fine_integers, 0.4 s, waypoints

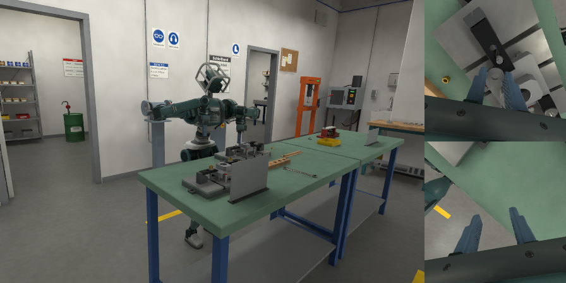R 318 -358 194, 0 0 -100, 79 -61 0, 44. L 428 -133 130, -2 -1 -100, -62 78 0, 26. Base. Camera 1372 -1460 502, -65 73 -23, 74 67 3
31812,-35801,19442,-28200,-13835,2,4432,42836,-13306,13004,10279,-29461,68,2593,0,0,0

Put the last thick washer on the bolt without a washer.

31911,-35841,19490,-28202,-13837,-6,4432,42482,-13495,12846,10296,-29446,79,66,11,-11,2
